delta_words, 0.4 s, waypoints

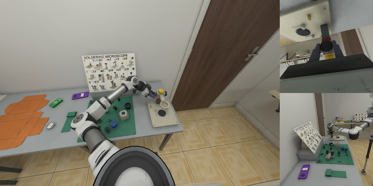R 107 547 515, 70 71 9, -13 0 99, 38. Base. Camera 679, 0 72 70, 100 0 0

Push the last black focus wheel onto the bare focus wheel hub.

R right 10 away 1 close 10 B500500500
